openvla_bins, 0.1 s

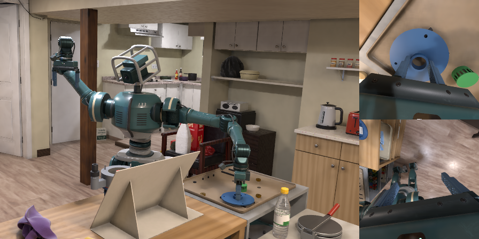R -579 -178 1838, -5 98 18, -98 -9 19, 110. L 265 345 1643, -6 98 17, 15 -16 98, 45. Base. Camera 652, 5 -98 -18

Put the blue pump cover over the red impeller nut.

128 128 128 128 128 128 255 128 123 127 128 128 128 83 128 128 128
